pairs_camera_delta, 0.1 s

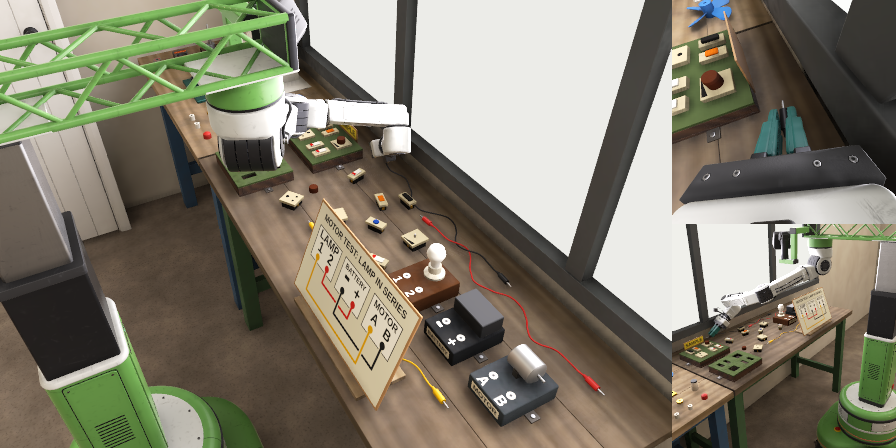R 139 -234 1853, -14 -2 99, 97 -21 13, 12. Base. Camera 1060, -3 -77 -64

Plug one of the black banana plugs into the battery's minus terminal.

position x=+10 y=+2 z=-41 rotation rx=-7.3 ry=+9.5 rz=-5.4 grip=-12 | base forward=+0 left=+0 turn_left=+0.0
